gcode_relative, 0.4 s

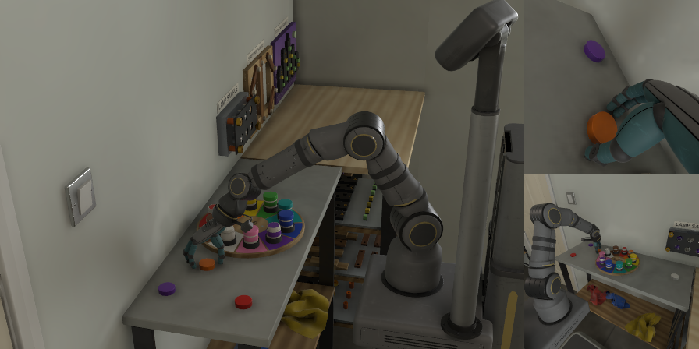R 549 115 14, 0 -1 -100, 90 43 0, 53, tips 13 6 105, 18 72 105, 3 72 105. Base. Camera -4 1459 952, 26 -86 -44, -96 -27 -4

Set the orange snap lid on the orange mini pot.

G91 G1 X0.3 Y0.5 Z-2.0 A0.0 B0.0 C0.0 S27.9
M100 (thumb) -0.1 13.5 0.3
M100 (index) 0.0 -14.6 -0.1
M100 (middle) -0.1 -13.6 -0.2
